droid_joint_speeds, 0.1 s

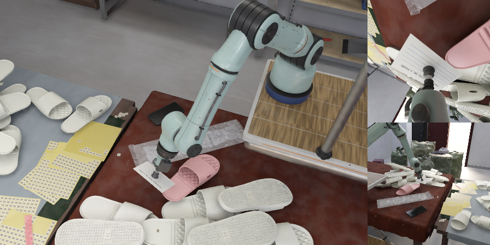R joints -66 51 -3 104 19 0 -78, 595 443 135, 22 36 -91, -78 -49 -38, 0. Camera 324 1075 1104, 20 -67 -72, -94 -34 6

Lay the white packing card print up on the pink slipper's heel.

[-0.29, 0.04, -0.18, 0.01, 0.10, 0.53, 0.33, 1.00]
